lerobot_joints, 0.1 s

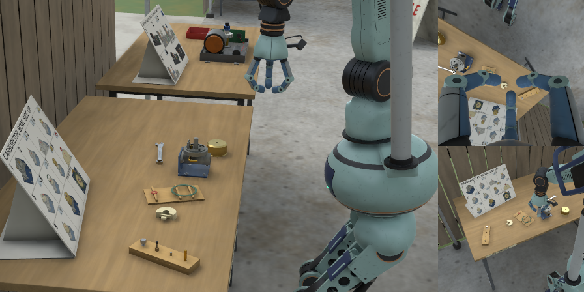R joints -41 -7 115 -6 66 -47, 267 222 339, 0 0 -100, 0 100 0, 26, tips 0 -26 133, 16 9 133, -16 9 133. Torso joints 277. Base. Camera 291 1840 852, 6 -92 -38, -100 -7 4
{"j1.pos": -41.4, "j2.pos": -6.6, "j3.pos": 114.6, "j4.pos": -5.6, "j5.pos": 66.2, "j6.pos": -46.5, "grip.pos": 19, "thumb_x.pos": 0.0, "thumb_y.pos": -26.4, "thumb_z.pos": 132.9, "index_x.pos": 16.3, "index_y.pos": 9.1, "index_z.pos": 132.7, "middle_x.pos": -16.0, "middle_y.pos": 9.1, "middle_z.pos": 132.7, "t1.pos": 276.6, "forward.pos": 0.0, "left.pos": 0.0, "turn_left.pos": 0.0}

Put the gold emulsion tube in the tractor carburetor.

{"j1.pos": -41.6, "j2.pos": -6.9, "j3.pos": 114.9, "j4.pos": -5.7, "j5.pos": 66.2, "j6.pos": -46.3, "grip.pos": 14, "thumb_x.pos": 0.0, "thumb_y.pos": -20.9, "thumb_z.pos": 132.8, "index_x.pos": 14.8, "index_y.pos": 8.0, "index_z.pos": 132.7, "middle_x.pos": -14.9, "middle_y.pos": 8.0, "middle_z.pos": 132.7, "t1.pos": 276.5, "forward.pos": 36.5, "left.pos": 8.2, "turn_left.pos": -0.7}
